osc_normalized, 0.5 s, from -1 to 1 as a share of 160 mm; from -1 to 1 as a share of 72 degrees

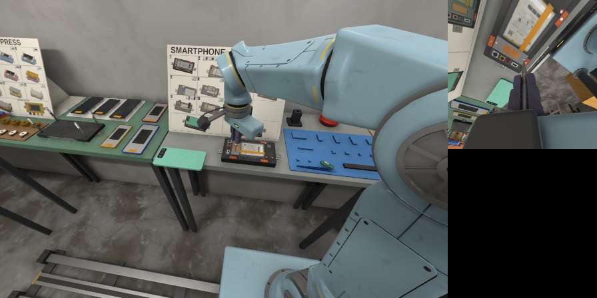R 386 214 99, 1 -1 -100, -68 -73 0, 7. Base. Head 8 46. Camera 19 196 427, 69 10 -72, 14 -99 0

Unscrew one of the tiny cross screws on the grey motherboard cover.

[-0.017, 0.005, 0.000, 0.001, 0.005, 0.736, 1.00, 0.000, 0.000, 0.000, 0.000, 0.000]
